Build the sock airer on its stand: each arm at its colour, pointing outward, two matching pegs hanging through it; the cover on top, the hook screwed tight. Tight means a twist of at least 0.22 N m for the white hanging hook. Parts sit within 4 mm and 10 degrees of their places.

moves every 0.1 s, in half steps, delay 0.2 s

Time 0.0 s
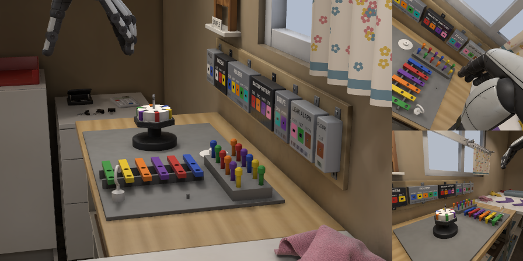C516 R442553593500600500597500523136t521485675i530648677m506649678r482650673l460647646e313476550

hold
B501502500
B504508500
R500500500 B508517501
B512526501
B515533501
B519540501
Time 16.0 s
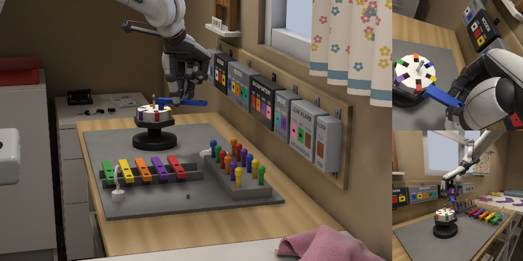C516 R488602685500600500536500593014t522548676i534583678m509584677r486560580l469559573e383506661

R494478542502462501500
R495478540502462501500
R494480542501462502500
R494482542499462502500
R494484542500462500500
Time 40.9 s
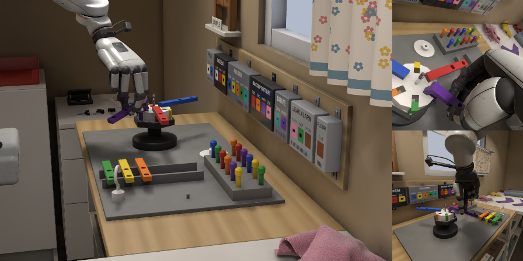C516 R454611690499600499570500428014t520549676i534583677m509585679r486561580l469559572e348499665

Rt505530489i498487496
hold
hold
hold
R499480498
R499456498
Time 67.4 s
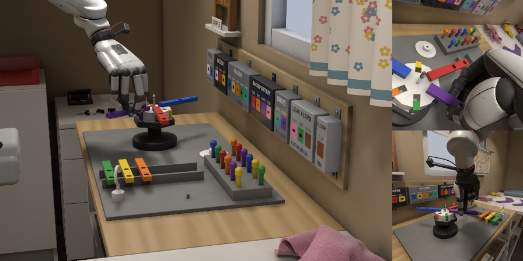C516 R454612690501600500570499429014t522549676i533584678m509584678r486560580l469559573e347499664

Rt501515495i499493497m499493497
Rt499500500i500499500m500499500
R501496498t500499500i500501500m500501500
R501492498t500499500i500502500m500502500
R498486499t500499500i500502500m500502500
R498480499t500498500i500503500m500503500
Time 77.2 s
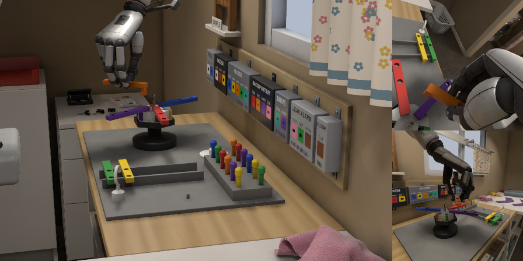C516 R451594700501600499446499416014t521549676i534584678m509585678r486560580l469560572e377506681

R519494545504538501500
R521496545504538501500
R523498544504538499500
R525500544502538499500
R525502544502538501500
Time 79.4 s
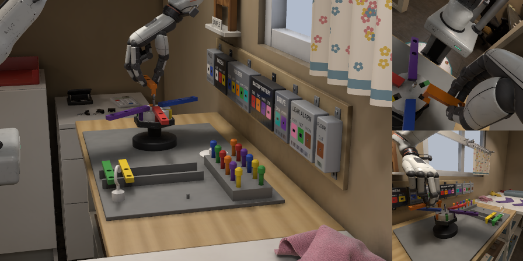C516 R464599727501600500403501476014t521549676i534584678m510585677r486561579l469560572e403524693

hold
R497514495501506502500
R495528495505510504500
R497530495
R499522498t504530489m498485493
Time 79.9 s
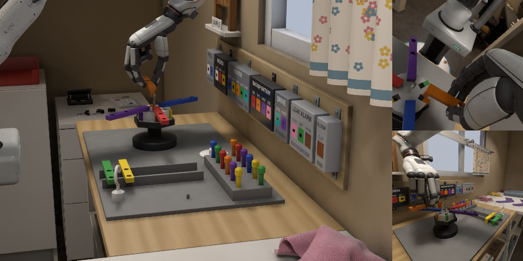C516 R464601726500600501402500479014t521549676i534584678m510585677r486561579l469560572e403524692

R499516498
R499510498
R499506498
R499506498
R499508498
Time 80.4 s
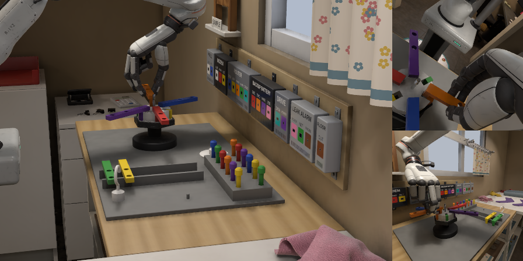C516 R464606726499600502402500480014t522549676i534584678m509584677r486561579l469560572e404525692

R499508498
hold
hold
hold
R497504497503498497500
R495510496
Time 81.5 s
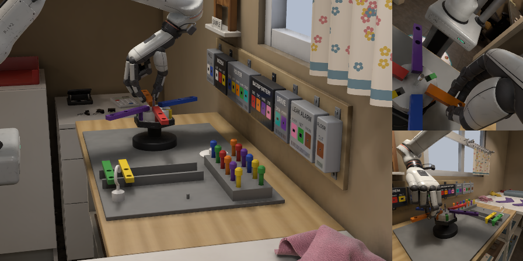C516 R463611726502600503402502478014t521549676i534583678m509585677r486561579l469560572e403524692

hold
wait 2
R499498498t502516495i498492497m499492497
R499496498t499500500i500499500m500499500
Rt500499500i500501500m500501500
R499494498t500499500i500502500m500502500
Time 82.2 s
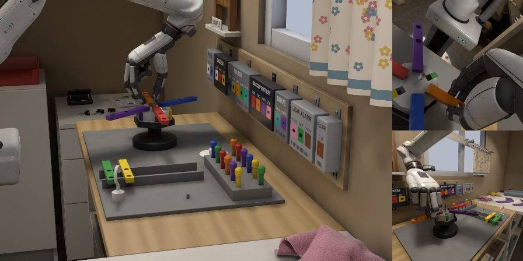C516 R463612726502600503402502478014t521549676i534584678m509585678r486561579l469560572e403524692

R499486498t500499500i500502500m500502500
R499476498t500498500i500503500m500503500
R499464496500498500500
R498454491500494500500m500501500r500499502l500499502
R497458482500486500500r500498506l501497504
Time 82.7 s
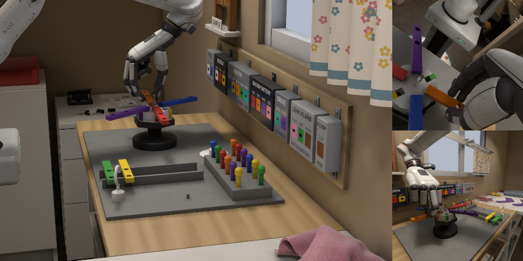C516 R463609726502600503402502478020t521545677i534586678m509588678r486561579l469560572e403523691

R497468474500478500500r500498505l501497508
R497478466498470499500r500498509l501498505
R496482462496464499500
R495488459496462499500r500500505l500500502
R493492459498462499500r500500503l500500502
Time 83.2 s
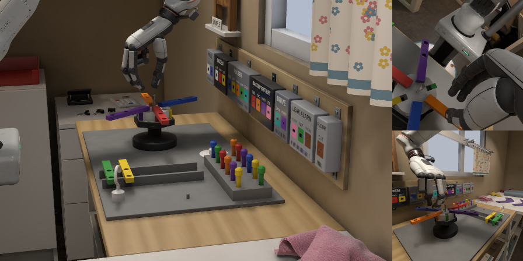C516 R463600721502600504407503463023t521544677i534588678m509589678r486558586l469556579e399520690

R493494459498462499500r500500503l501500502
R495494459496462499500l501500502
R495496459496464501500r500500502l501500502
R495498459496464501500l500500502
R495500457498462499500l500500502
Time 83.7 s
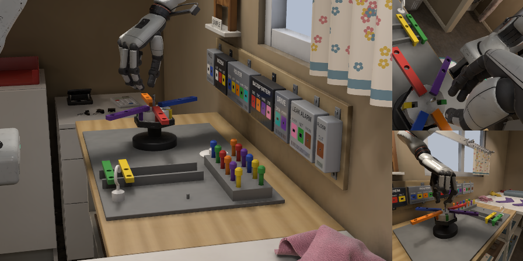C516 R462598710502600504426504433023t521544677i534588678m509589678r486557593l470556582e392514687

R495500457498462499500l500499502
R495498459496464499500
R495500459497464497500
R495502459499462498500
R495502457498462499500l501500500
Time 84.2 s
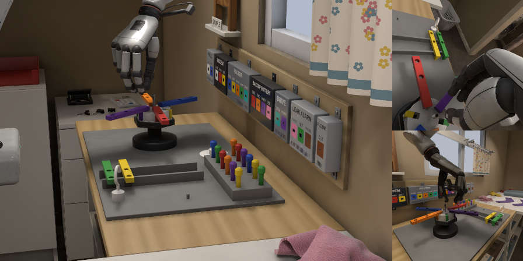C516 R461598699501600503453503412023t521544677i534588678m509589678r486557594l469555585e383508683

R495502459498464499500
R495502459498462499500
R495502459499464498500
R495504459499464498500
R495504459498462499500
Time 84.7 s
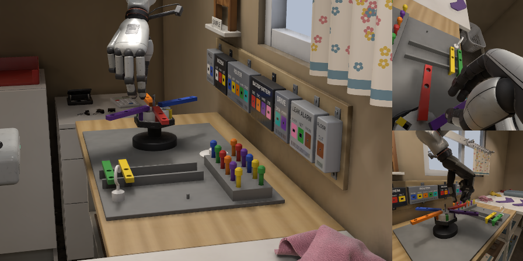C516 R461599688501600502488502401023t521544677i534588678m509589678r486557594l470555585e371503676

R495504459496462499500
R495504459499464498500
R495506459499464498500
R495506459499464498500
R497506460499464498500
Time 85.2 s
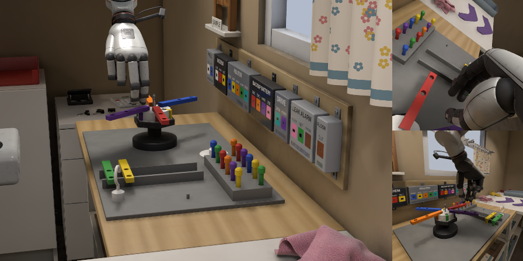C516 R460600678500600502523502403023t521544677i534588678m509589678r486557594l470555585e358500669

R497506460499464498500
R495508459498464499500
R495508459498464499500
R495508459499464498500
R495508459499464498500
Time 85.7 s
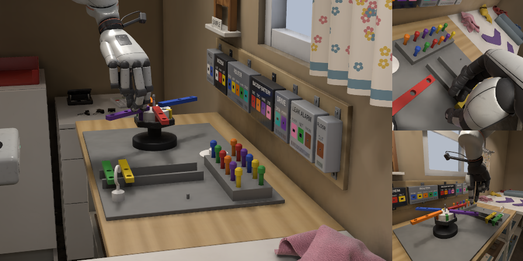C516 R459602667500600501555501416023t521544677i534588678m509589678r486557594l470555585e344499664

R495510459499464498500
R497510460501464498500
R497510460501462498500
R497512460501464498500
R497512460499466498500
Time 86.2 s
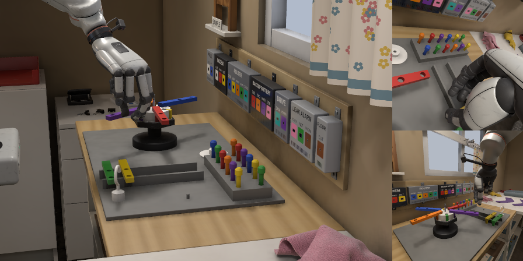C516 R458605656500600501580500440023t521544677i534588678m509589678r486557594l470555585e333501664

R498510464498470499500
R496510470500474500500
R497510472501476498500
R497510472499476498500
R497508472498478499500
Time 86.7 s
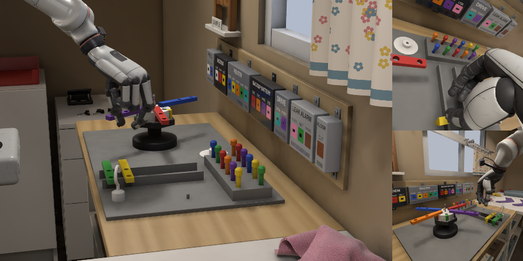C516 R457609647500600501595500468023t521544677i534588678m509589678r486557594l470555585e332501668

R497510472500478500500
R497512472500476500500
R497514472500474500500
R497514472500474500500
R498520470500470500500
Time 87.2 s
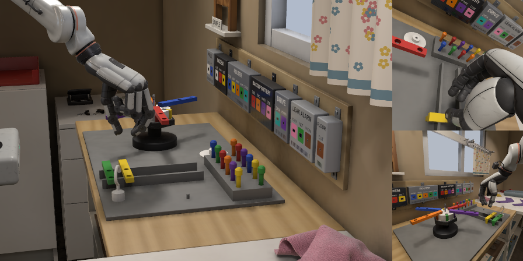C516 R457612639500600500599500490023t521544677i534588678m509589678r486557594l470555585e337500669

R497524466500468500500
R497532466500470500500
R497536472498474499500
R499530483498484499500
hold
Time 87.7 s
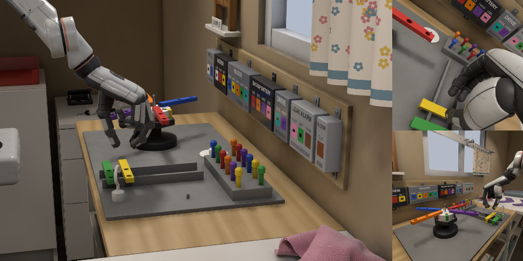C516 R456618631500600501599500517023t521544677i534588678m509589678r486557594l470555585e349499664

hold
R498498501500500500500
hold
hold
R499514502
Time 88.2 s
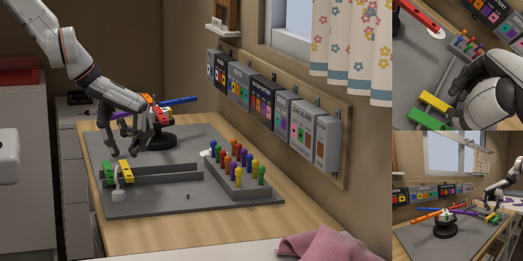C516 R456621629501600500597499524023t521544677i534588678m509589678r486557594l470555585e353499662

R501532502
R503538503
R502532501
R502526501500500500500
R502520501
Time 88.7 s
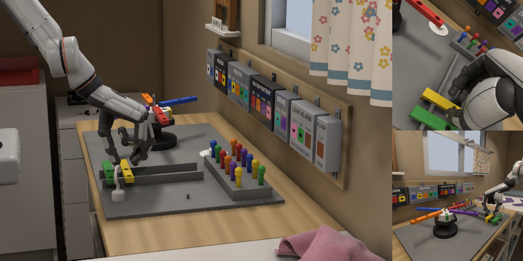C516 R457628629500600500597500524023t521544677i534588678m509589678r486557594l470555585e356500659

R504514501
R504512501
R502508501
hold
hold
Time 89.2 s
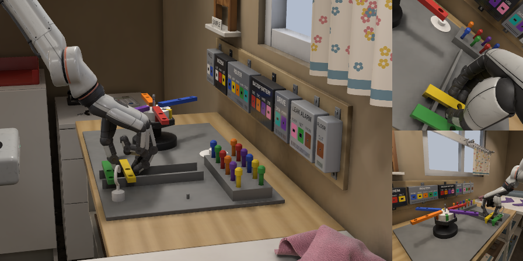C516 R458633629500600500597500524023t521544677i534588678m509589678r486557594l470555585e361501657

hold
hold
R499500502
R501500502
R501500502
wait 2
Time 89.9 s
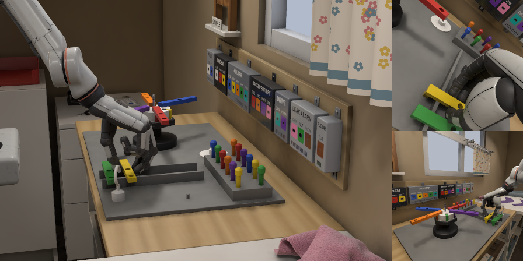C516 R458633629500600500597500524023t521544677i534588678m509589678r486557594l470555585e361501657

Rt500505500i500496500m500496500
Rt500506500i500495500m500495500
Rt500506500i500495500m500495500
Rt501503499i499499499m500498499
Rt502515495i498494498m499494497r500500497l500501498
Rt503526490i497488495m499489494r500500496l501500496
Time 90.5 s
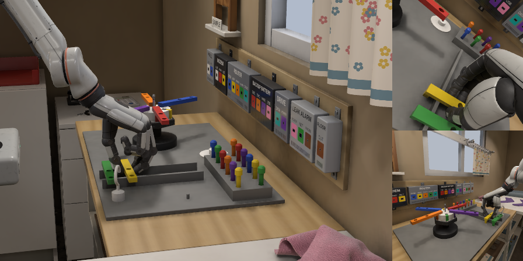C516 R458633630500600500597500524017t521547678i534585679m509585679r486557594l470555585e361501657

Rt503532488i497485495m499486493r500500496l501501496
Rt503530488i498484494r500500496l501501496
R500492500t503529489m499486494r500500496l501501496
R499470502r500500496
R502448507500496500500r499501496l500501497
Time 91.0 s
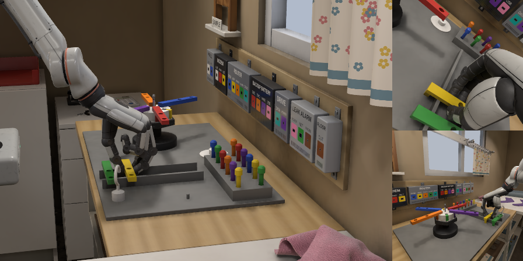C516 R458633630500600500597500524014t521550676i534585678m509585678r486557589l470557580e361501657

R509438521500490500500i497485495r499501496l500500497
R518438538499482502500r499501496l500501497
R527438559499474502500r500501496l500501497
R534442572502468501500
R538446579502466501500t502529489r500502498l500501498
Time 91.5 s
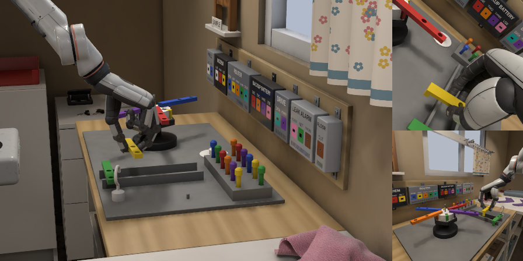C516 R461619636500600500594500534014t521550676i534585678m509585678r486558583l470558575e355500661

R541452584502464501500
R539458584502464501500
R539460584502464499500r499502499
R539464584502464499500
R541468584504462499500
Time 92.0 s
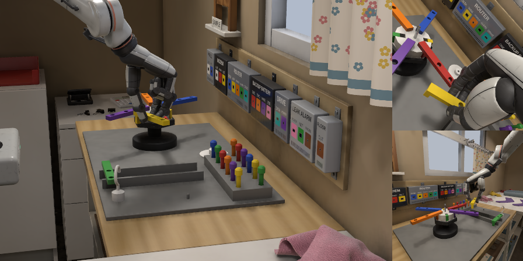C516 R471606657499600499579501562014t521550676i534585678m509585678r486560580l469559572e357500662

R540472582504464501500
R540474582502464499500
R537478583502464499500
R539484584502464499500
R538490579504466501500
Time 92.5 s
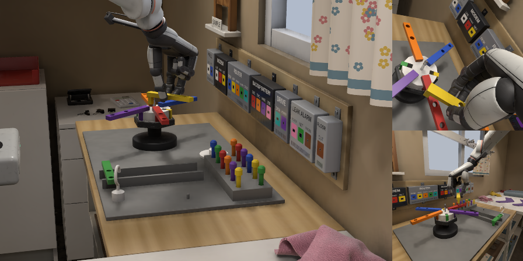C516 R481598680500600499553501585014t521550676i534585678m509585678r485561580l469559572e369502662

R534500572504470501500
R523514552502478499500
R514520533502486499500
R504512514
hold
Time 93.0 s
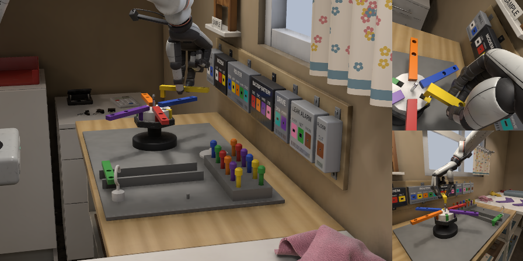C516 R490599699499600499527501596014t521550676i534585678m509585678r485561580l469559572e387508665

hold
hold
hold
R499512498503500497500
R497524497505502495500
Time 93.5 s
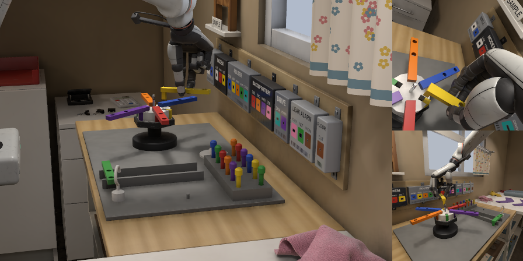C516 R490599699499600500527500596014t521550676i534585678m509585678r485561580l469559572e387508665

R495528496
R496524499
R498518499
R498512499
R498506499
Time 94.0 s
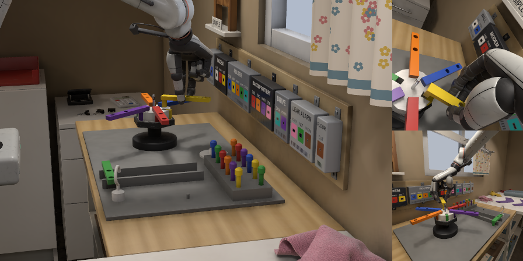C516 R490605699501600502528497596014t521550676i534585678m509585678r485561580l469559572e387508664

R498506499
R498506499
R498506499
R498504499
hold
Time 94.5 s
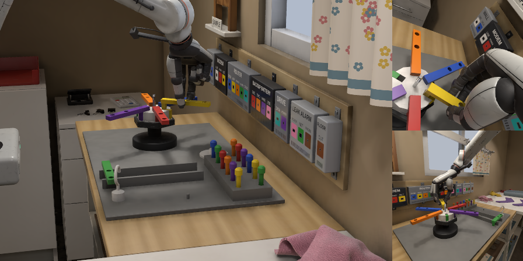C516 R490608699501600502528497596014t521550676i534585678m509585678r485561580l469559572e388509664

hold
hold
R499502498501500496500
R499508498
R499512498
R498512499501500498500
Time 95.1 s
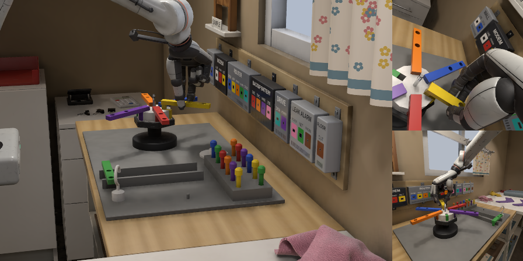C516 R490609699502600503528497596014t521550676i534585678m509585678r485561580l469559572e388509664

R498510499
R499508498
hold
hold
hold
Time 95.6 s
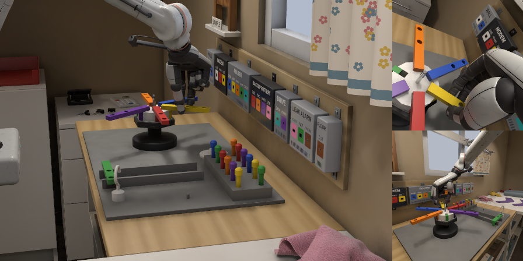C516 R490612699503600503528496596014t521550676i534585678m509585678r485561580l469559572e389509664

Rt501515496i499492498m500492497
R498496499t501500500i500499500m500499500
R498494499t500499500i500501500m500501500
R498492499t500499500i500502500m500502500
R498486499t500499499i500502499m500502499
R498480499i500502500m500502500
